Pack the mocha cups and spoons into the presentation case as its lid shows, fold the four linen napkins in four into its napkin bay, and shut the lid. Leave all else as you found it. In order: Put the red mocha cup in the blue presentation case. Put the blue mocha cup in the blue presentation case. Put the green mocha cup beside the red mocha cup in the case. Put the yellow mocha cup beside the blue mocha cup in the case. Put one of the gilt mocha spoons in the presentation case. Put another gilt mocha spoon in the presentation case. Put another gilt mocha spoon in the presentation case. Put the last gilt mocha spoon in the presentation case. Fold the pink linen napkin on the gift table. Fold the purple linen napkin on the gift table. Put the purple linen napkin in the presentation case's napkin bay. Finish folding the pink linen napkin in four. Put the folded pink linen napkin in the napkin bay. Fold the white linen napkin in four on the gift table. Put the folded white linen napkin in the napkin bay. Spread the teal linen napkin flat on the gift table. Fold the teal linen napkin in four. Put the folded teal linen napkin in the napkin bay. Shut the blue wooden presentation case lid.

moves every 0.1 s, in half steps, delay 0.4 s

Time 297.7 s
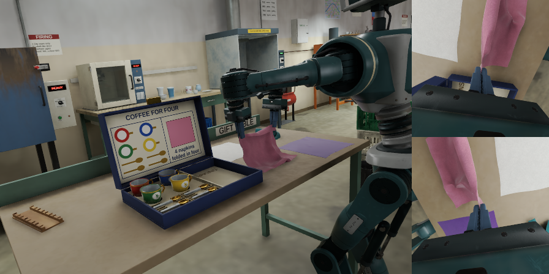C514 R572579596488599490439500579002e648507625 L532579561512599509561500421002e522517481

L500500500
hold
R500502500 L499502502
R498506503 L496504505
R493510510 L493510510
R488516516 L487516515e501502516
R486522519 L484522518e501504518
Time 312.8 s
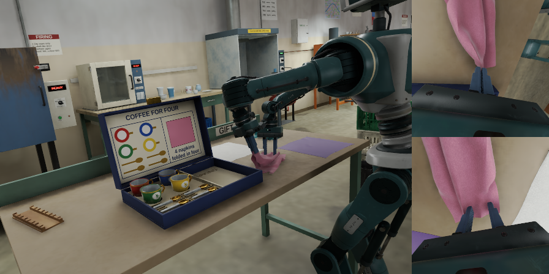C514 R567610588494599486409500542032e637527615 L545592547530595487561471427002e523522481

R503504500500500500490
hold
hold
R500504500500500500490
hold
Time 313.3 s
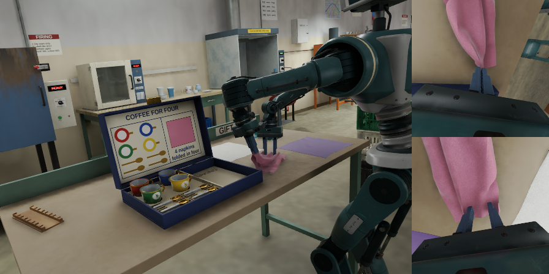C514 R567610588494599486409500542028e637527615 L545592547530595487561471427002e523522481

hold
hold
hold
hold
hold
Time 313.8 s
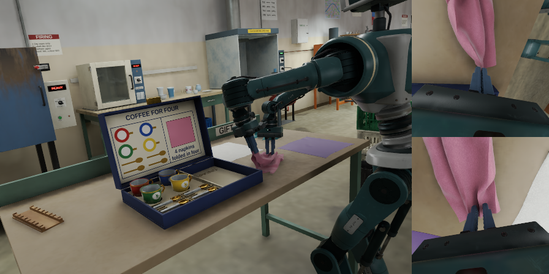C514 R567610588494599486409500542012e637527615 L545592547530595487561471427002e523522481

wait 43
R502504501500500500494
R502504501500500500494
hold
R500504500500500500495
hold
hold
hold
hold
R504498501500502500500
